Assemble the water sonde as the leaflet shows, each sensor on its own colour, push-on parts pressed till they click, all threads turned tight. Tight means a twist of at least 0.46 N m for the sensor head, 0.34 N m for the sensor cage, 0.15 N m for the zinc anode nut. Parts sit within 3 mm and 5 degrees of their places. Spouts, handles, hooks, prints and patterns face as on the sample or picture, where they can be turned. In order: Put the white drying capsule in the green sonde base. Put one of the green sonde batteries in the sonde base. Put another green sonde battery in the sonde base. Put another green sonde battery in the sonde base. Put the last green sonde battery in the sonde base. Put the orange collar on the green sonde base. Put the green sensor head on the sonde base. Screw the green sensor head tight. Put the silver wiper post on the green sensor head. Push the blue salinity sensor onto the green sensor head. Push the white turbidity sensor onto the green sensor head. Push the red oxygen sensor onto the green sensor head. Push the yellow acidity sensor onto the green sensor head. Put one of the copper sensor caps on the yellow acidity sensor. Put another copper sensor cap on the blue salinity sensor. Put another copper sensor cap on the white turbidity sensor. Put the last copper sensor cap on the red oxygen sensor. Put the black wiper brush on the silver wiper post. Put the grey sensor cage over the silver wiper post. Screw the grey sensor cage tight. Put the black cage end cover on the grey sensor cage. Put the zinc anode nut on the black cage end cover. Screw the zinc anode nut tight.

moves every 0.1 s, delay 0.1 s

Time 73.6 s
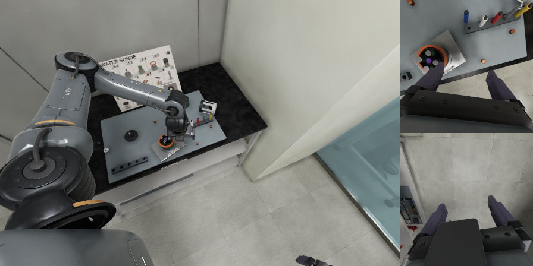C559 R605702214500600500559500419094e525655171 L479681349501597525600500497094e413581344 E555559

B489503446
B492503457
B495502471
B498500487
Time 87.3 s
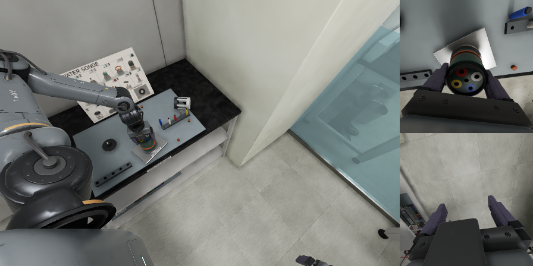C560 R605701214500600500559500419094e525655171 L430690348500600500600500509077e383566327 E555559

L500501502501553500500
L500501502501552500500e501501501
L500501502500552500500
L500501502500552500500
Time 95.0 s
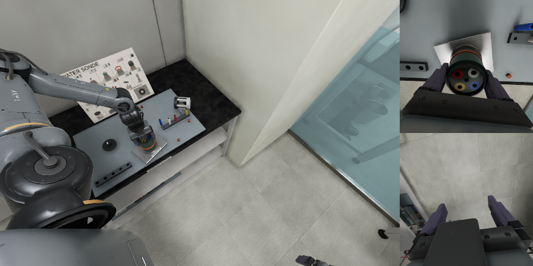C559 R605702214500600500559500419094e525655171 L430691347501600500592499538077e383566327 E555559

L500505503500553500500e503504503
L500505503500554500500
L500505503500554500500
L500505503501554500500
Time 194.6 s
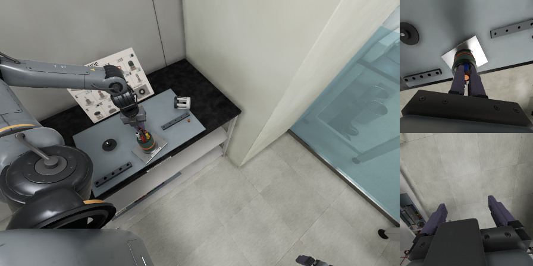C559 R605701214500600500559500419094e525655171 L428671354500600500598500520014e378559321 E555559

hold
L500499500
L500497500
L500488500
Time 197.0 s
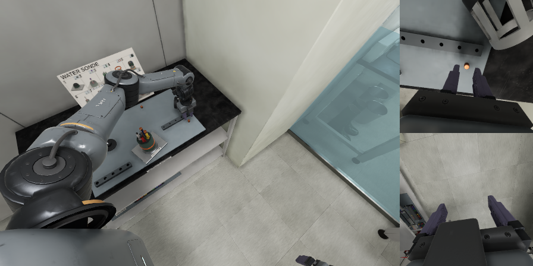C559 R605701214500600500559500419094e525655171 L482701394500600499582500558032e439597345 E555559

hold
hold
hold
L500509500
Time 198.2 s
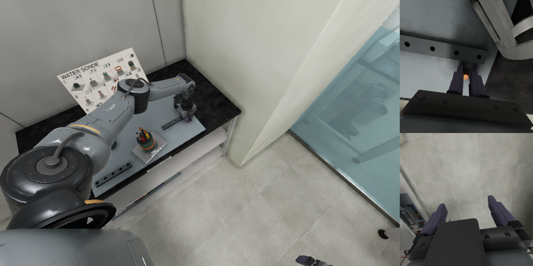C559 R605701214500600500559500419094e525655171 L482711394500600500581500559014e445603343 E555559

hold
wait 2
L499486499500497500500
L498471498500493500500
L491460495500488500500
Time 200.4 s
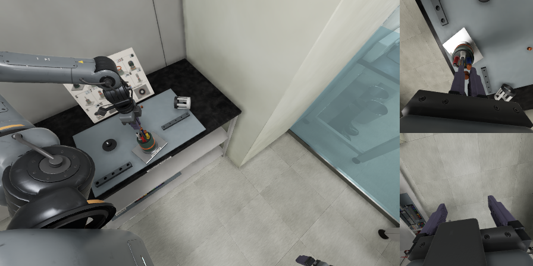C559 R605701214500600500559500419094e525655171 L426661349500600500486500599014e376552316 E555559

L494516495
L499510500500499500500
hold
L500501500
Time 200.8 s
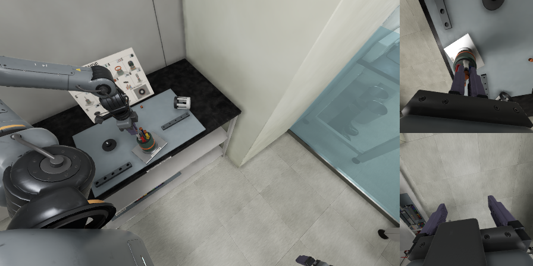C559 R605701214500600500559500419094e525655171 L423666347500600500480500598014e375551314 E555559

hold
hold
L501504501500501500500
L501508500
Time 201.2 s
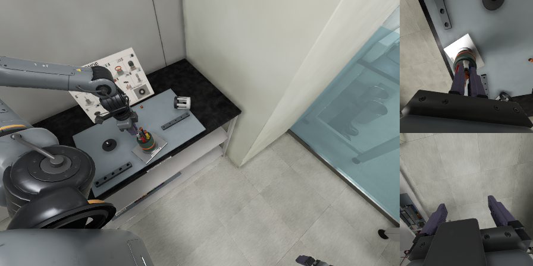C559 R605701214500600500559500419094e525655171 L424666347500600500481500598014e375551314 E555559

L500508500500501500500
L499507500e499505501
L500506500
L501505500
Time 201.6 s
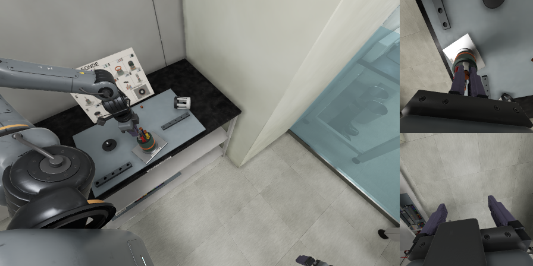C559 R605701214500600500559500419094e525655171 L424670347500600500482500598014e375553316 E555559

hold
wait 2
L500504500
L500507500
L500511500
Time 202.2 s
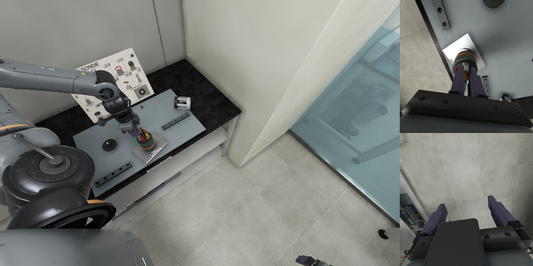C559 R605702214500600500559500419094e525655171 L424670347500600500482500598014e375553316 E555559

L500516500500500500500
L500517500
hold
hold
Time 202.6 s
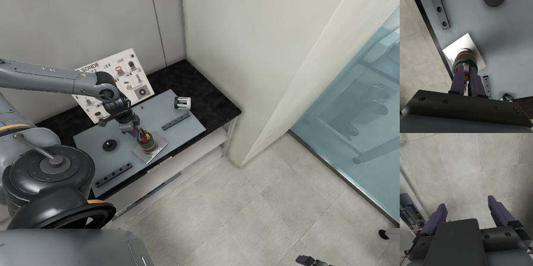C559 R604702214500600500559500419094e525655171 L424671347501600500483501599014e376554316 E555559

hold
L500506500
L500501500500499501513
L500500500
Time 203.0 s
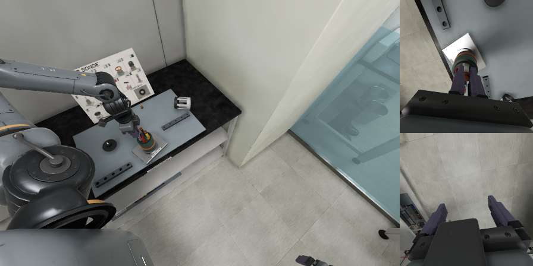C559 R604702214500600500559500419094e525655171 L424671347501600500482500598013e376554316 E555559

hold
hold
hold
hold
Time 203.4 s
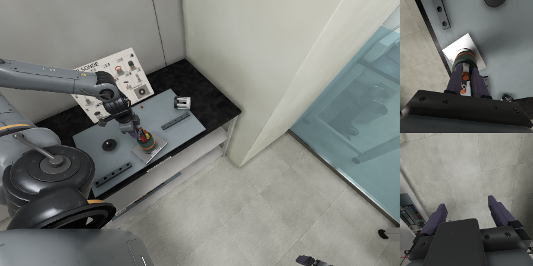C559 R605701214500600500559500419094e525655171 L424671347501600500482500598026e376554317 E555559

L500498500
L500487500
L499475503
L496473518501496498500
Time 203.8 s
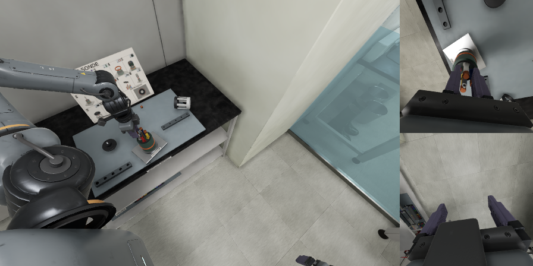C559 R605701214500600500559500419094e525655171 L424669347500600500482500598026e375553316 E555559

L492479534501491496506
L490491545501489494500e499506501
L489502550502489494500
L488510551502489495500
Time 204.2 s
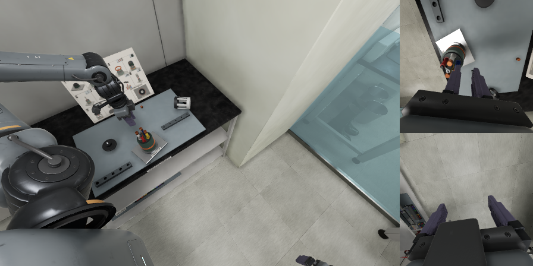C559 R605701214500600500559500419094e525655171 L421660360506600501471500596026e374551313 E555559

L488514550502488495500
L488517549503488495500
L488520549503489495500
L488523548503489496500
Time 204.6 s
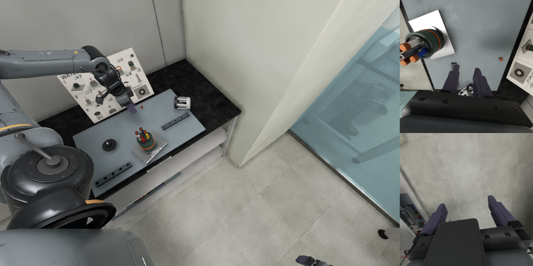C559 R605701214500600500559500419094e525655171 L415666382513599506454501589032e378558320 E555559

L489525547504488496500
L490528545504488495500
L489531542504489496500
L490535539504489496500
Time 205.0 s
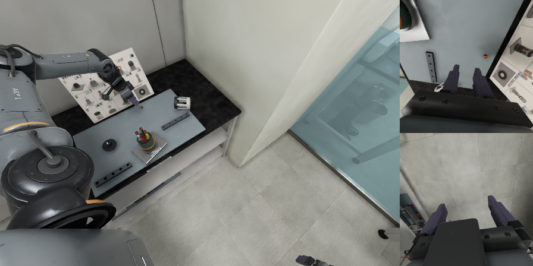C559 R605701214500600500559500419094e525655171 L409679405519597514438501578032e390571333 E555559

L492539535504488496500
L494539527504489497500
L496537518504491498500
L497530510503493498500
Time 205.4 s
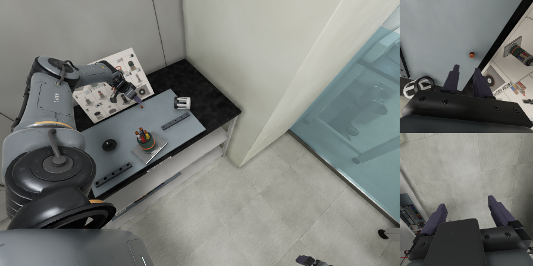C559 R605701214500600500559500419094e525655171 L406693418522595522427501568032e400583338 E555559

L499522504503495499500
L499513501
hold
hold
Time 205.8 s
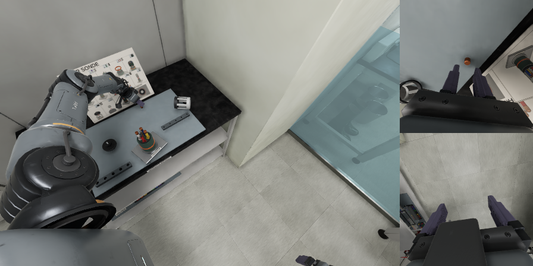C559 R605701214500600500559500419094e525655171 L405702421521594527422500563032e406592339 E555559

hold
L501509500500500499500
L501517500
L502517499
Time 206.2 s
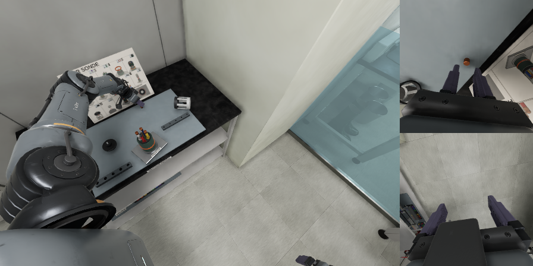C559 R605702214500600500559500419094e525655171 L405705421522594527422500563032e408597338 E555559

L500511500500500500468
L499506501
hold
L501501500
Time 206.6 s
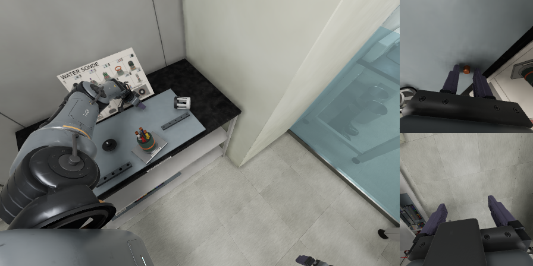C559 R605701214500600500559500419094e525655171 L405709421522594527422501563032e410602337 E555559

hold
hold
hold
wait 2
L500488500500503500500
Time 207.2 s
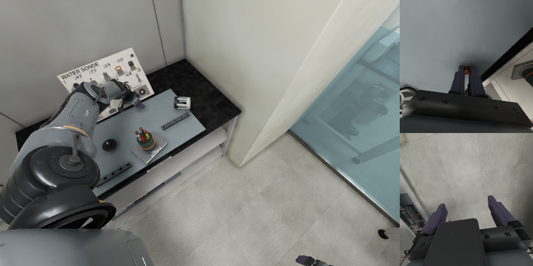C559 R605702214500600500559500419094e525655171 L405710421522594527422500563014e411602337 E555559

L501476499500506500500
L500470497500511500500
L502472492499517500500
L505473488499519500500
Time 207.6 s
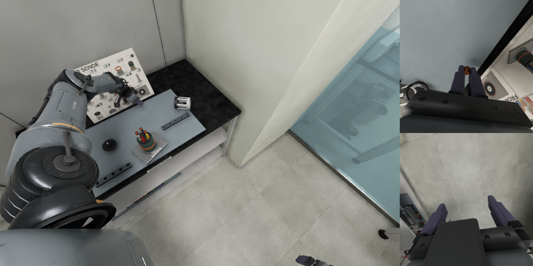C559 R605702214500600500559500419094e525655171 L406699420525594524431500573014e405592339 E555559

L506474486500519500500
L506475484500519500500
L506477482499519500500
L507479480499519500500
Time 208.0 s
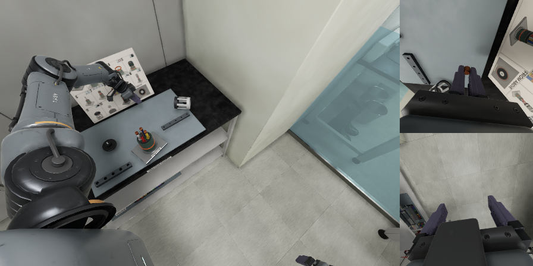C559 R605702214500600500559500419094e525655171 L409687413531594514458500591014e396578337 E555559

L508479479500519499500
L508480478500519499500
L508481477499519500500
L508483477499519500500e490493493
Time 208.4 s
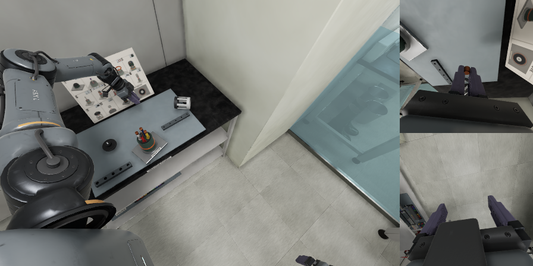C559 R605702214500600500559500419094e525655171 L412679404534594506483500599014e391573333 E555559

L508484476500519500500e488493492
L508485475500519500500
L508486475500519500500
L508487474499519500500
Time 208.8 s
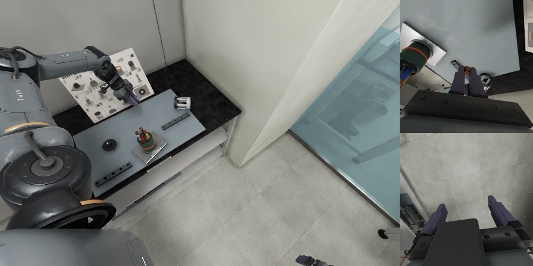C559 R605702214500600500559500419094e525655171 L415672393534594496512500599014e386568330 E555559

L508486474499518500500
L508487473499518500500
L508488473500519500500
L508489473500519500500
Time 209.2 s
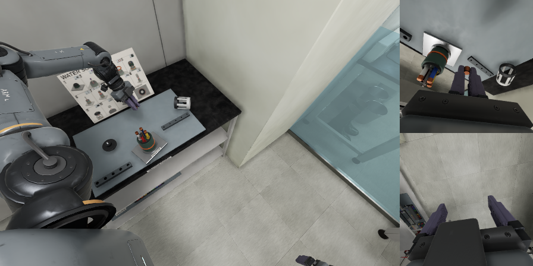C559 R605702214500600500559500419094e525655171 L419666381531594486540501592014e383564326 E555559

L508490473499519500500
L508491473499519499500
L509491472500518499500
L508492472500518500500
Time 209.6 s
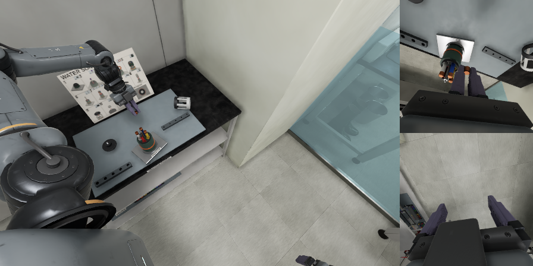C559 R605702214500600500559500419094e525655171 L423661369526594477565500576014e381560324 E555559

L508493472500519500500e497498496
L508494472499519500500
L508495472499518500500
L508497472500518500500
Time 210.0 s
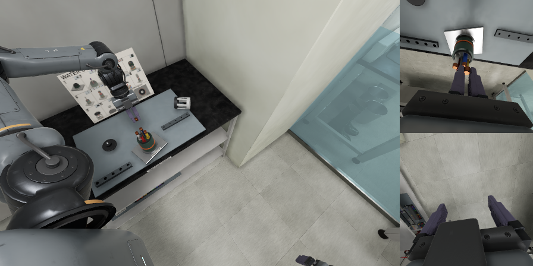C559 R605702214500600500559500419094e525655171 L427658357519594470584500554014e379558321 E555559

L508500472500519500500
L507505473499519500500
L507510476499518500500
L505514485500513500500
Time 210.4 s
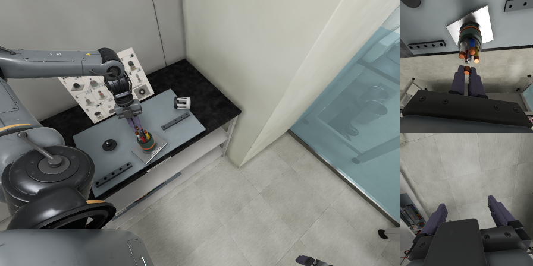C559 R605702214500600500559500419094e525655171 L430660343508594466597501525014e380557322 E555559

L502516494500507500500
L499511498500503500500
hold
hold
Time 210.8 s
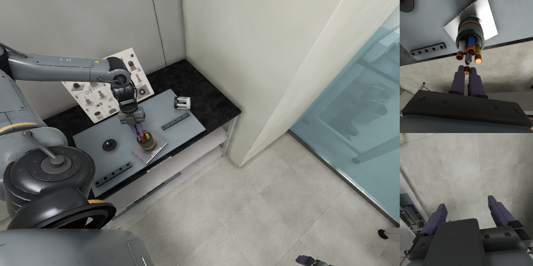C559 R605702214500600500559500419094e525655171 L431665341506594465598501518014e381559324 E555559

hold
L501505500
L501509500501499499500
L500508500
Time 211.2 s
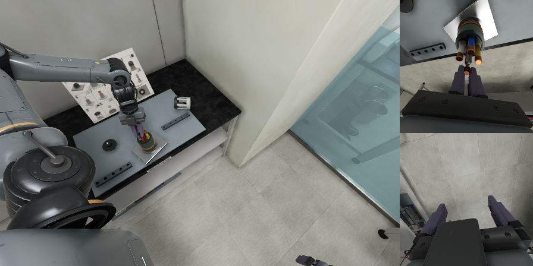C559 R605702214500600500559500419094e525655171 L431666341506594465598500518014e381559324 E555559

L500506500
L500506500
L500505500
L500504500
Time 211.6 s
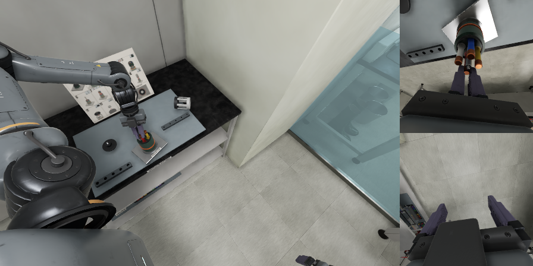C559 R605702214500600500559500419094e525655171 L431669342507594466598500519014e382559325 E555559

hold
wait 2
L500503500
L500506500
L500511500
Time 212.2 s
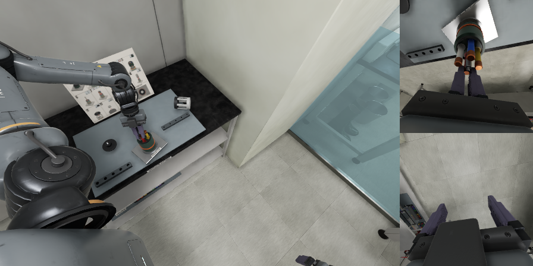C559 R605702214500600500559500419094e525655171 L431669342507594466598499519014e382560325 E555559

L500515499
L500515499
hold
L500513499
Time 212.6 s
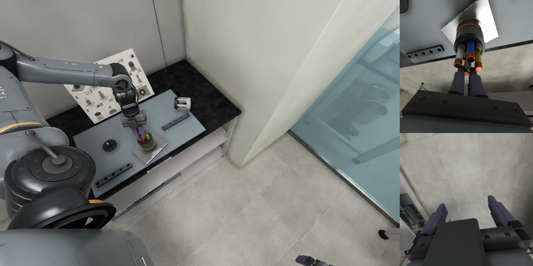C559 R604702215500600500559500419094e525655171 L431670342507593465598499519014e383560325 E555559

hold
L500512499
L500506499
L500501499501500501513
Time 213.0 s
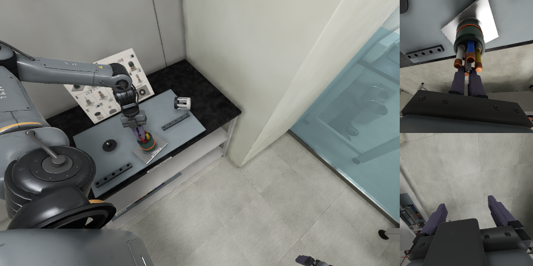C559 R604702215500600500559500419094e525655171 L431670342507593465598499519014e383560325 E555559

L500500499501500501500
hold
hold
hold
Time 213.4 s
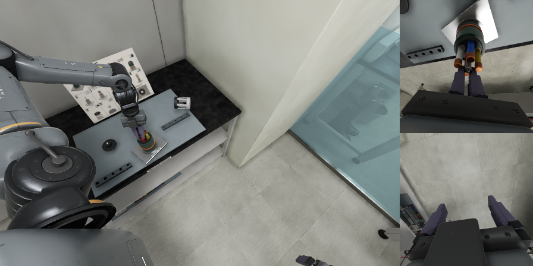C559 R605701214500600500559500419094e525655171 L431670342507594466598500519014e382560325 E555559

hold
hold
hold
hold
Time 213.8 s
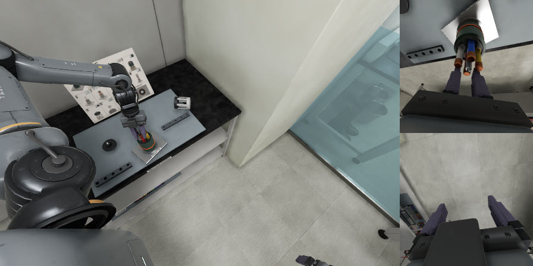C559 R605702214500600500559500419094e525655171 L431670341507594466598500519027e382560325 E555559

hold
L501497501
L500486501
L497474500500499500500e490493489
L486472499502492500500
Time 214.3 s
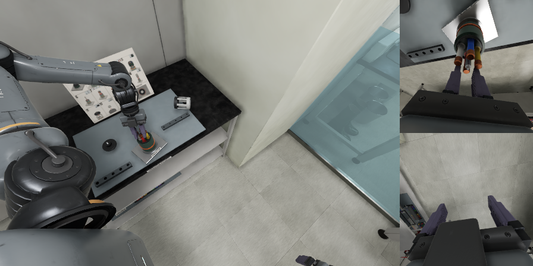C559 R605702214500600500559500419094e525655171 L431667342506594466598500519027e382559325 E555559

L473476497503485501506
L462486495503482501500
L457496495503482501500
L456502495503482501500
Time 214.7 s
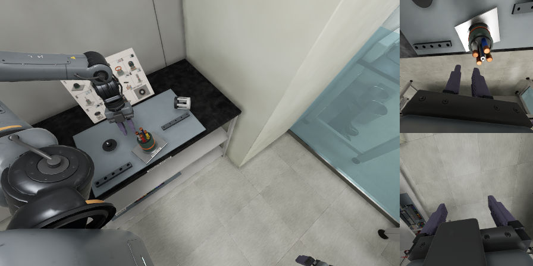C559 R605702214500600500559500419094e525655171 L420658340511595472593500537032e373551312 E555559

L456505495503481502500e485492468
L456507495503481502500e486496469
L456508495503482502500e489496472
L455509496503482503500e491498476
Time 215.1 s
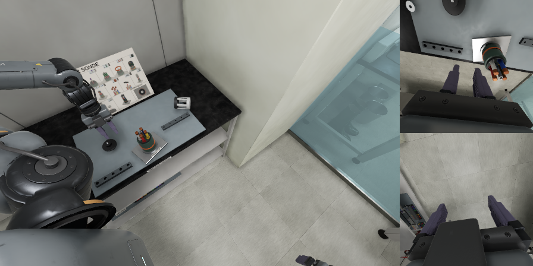C559 R605702214500600500559500419094e525655171 L401659338516597480578500562033e366546297 E555559

L456511496503482503500e492502479
L457513495502482503500e492504481
L456514495502482503500
L457515495502482504500
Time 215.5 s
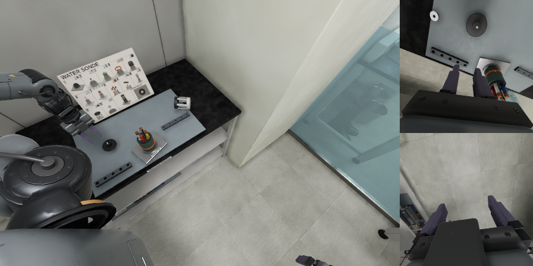C559 R605702214500600500559500419094e525655171 L381664336517598488558500581033e362546287 E555559

L457516495502482504500
L458518496502482504500
L458519495502481504500
L459521495501481504500e494520492
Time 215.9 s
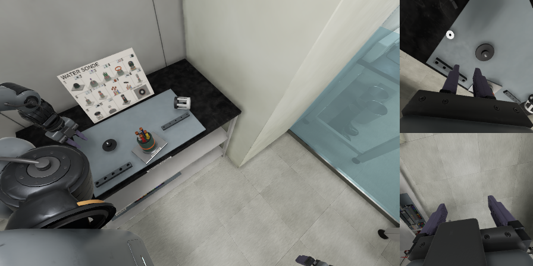C559 R605702214500600500559500419094e525655171 L362672333514599495533500594033e360551282 E555559

L460523495501482504500e495523496
L462525496501482504500e496524498
L463526496500482504500e497525501
L465530496500482504500e498530503
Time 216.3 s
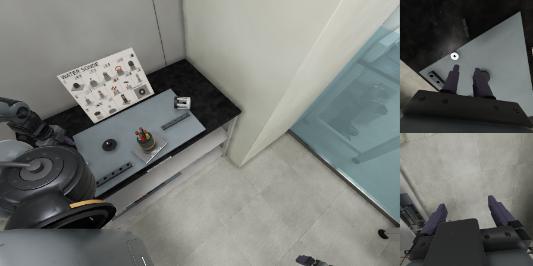C559 R605701214500600500559500419094e525655171 L344682331509600500505500600033e358560280 E555559

L468533496500482504500
L475534497499483504500
L482534498499484504500
L490529499500487503500
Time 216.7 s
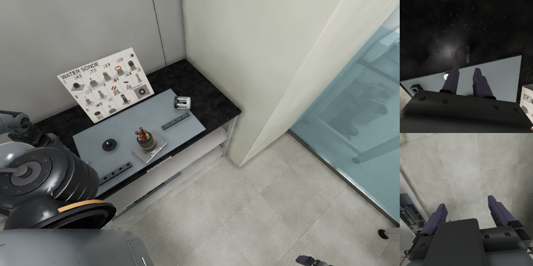C559 R605701214500600500559500419094e525655171 L330696329503600500477500597033e358574283 E555559

L495521499500491502500
L498511499
L500503500500499501500
hold
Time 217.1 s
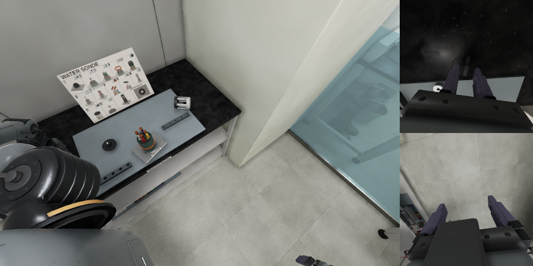C559 R605701214500600500559500419094e525655171 L327705329500600500464500593033e359583284 E555559

hold
L499509500e502511502
L498517500499500500500e505520505
L500516500e505519504
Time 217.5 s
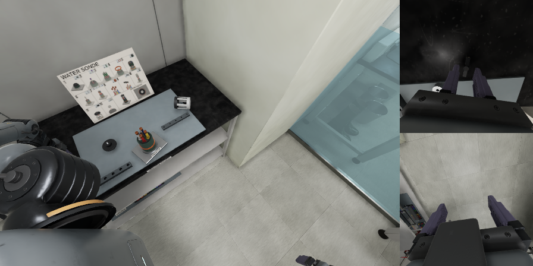C559 R605702214500600500559500419094e525655171 L326707329500600500463500593033e359585284 E555559

L500511500500500500468e503514500
L499506499e502508498
L500503500
hold
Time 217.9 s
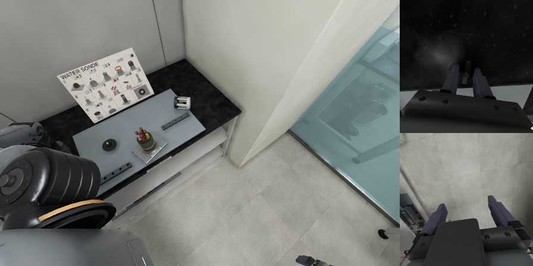C559 R605701214500600500559500419094e525655171 L326712328500600500463500593033e361592285 E555559

hold
hold
hold
hold
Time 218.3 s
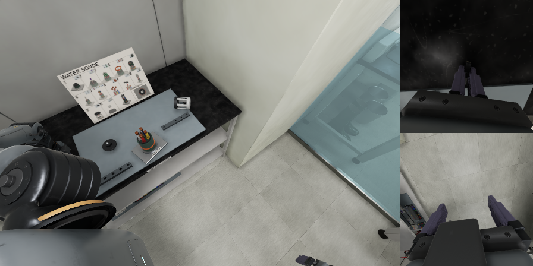C559 R605702214500600500559500419094e525655171 L326713329500600500463500593012e361592285 E555559

hold
L500487500e496493493
L501473500500499500500
L506462500500496500500
L514457502500494499500
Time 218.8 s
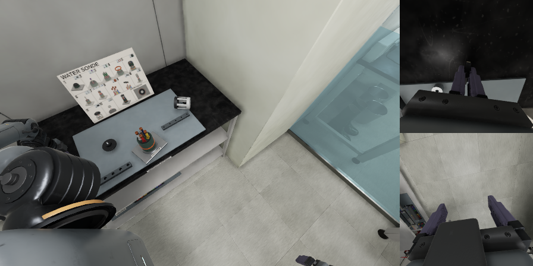C559 R605702214500600500559500419094e525655171 L327705329500600500462500592012e359588282 E555559

L523457504500493499500
L530460506500493500500e496468486
Re500500500 L535464506500493500500e499463496
L539468507499493499500e502459506
